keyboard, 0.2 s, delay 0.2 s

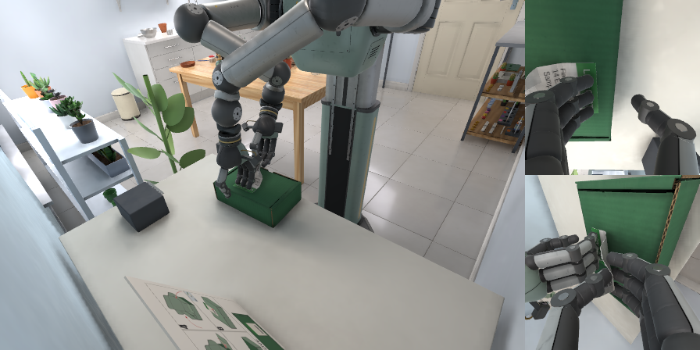R -55 470 730, -27 69 -67, 41 71 57, 0, tips 0 -9 144, 23 2 144, 0 5 147, -23 1 146. L -122 495 638, -4 100 -5, -62 -6 -78, 48, tips 0 34 145, 23 -32 146, 0 -32 146, -23 -32 146. Base. Camera 1386, -5 58 81, 100 9 0

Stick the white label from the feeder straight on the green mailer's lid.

L> f2 w1
